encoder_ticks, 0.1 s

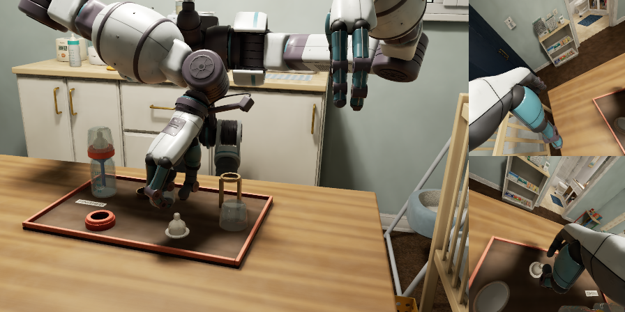R joints 146 7 -115 86 -105 82 -70, 839 107 69, 0 -1 -100, 86 -50 1, 10, tips 24 36 134, 26 79 135, 9 54 92. L joints 129 55 -63 87 71 -87 28, 861 391 304, 0 0 -100, -100 0 0, 119, tips 22 14 152, 30 -130 154, 6 -130 154. Torso joints 271. Camera 1589 299 436, -94 -10 -33, -11 99 2
3710,2127,744,3024,855,2977,1252,10,24,36,134,26,79,135,9,54,92,3519,2674,1334,3034,2858,1057,2361,119,22,14,152,30,-130,154,6,-130,154,271

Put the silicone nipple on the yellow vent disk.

3704,2126,742,3024,848,2970,1254,10,24,36,133,26,79,135,9,54,93,3519,2674,1334,3034,2859,1057,2361,119,22,14,152,30,-130,154,6,-130,154,271
